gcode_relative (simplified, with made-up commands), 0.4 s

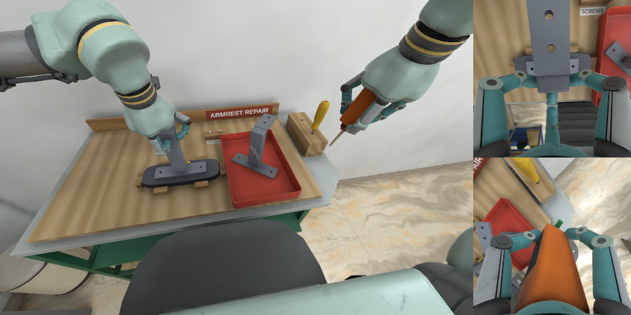R 372 -321 1099, 28 -8 -96, -90 -36 -23, 41, tips 0 -28 145, 28 16 146, -23 12 146. L 435 116 1021, 23 -1 -97, 46 -88 11, 25, tips 0 31 134, 25 -15 132, -2 -1 130. Base. Head -8 48. Camera 103 -13 1316, 66 -10 -75, -15 -99 0

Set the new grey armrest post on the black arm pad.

T1 G91 G1 X0.0 Y0.0 Z0.0 A0.0 B0.0 C0.0 S26.4
T2 G91 G1 X3.3 Y0.9 Z0.3 A-0.1 B0.1 C-1.4 S10.3
